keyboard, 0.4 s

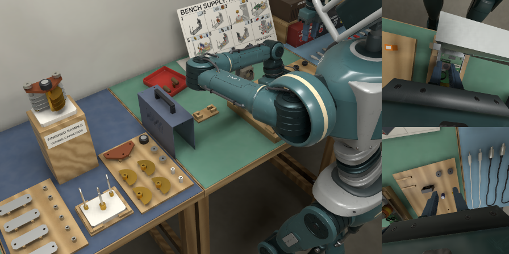R 427 844 1449, 0 100 0, 83 0 56, 35. L 262 930 1127, 14 97 -21, -82 0 -57, 18. Base. Camera 1001, -3 67 74, 100 4 0

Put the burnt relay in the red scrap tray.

L> r8 x18
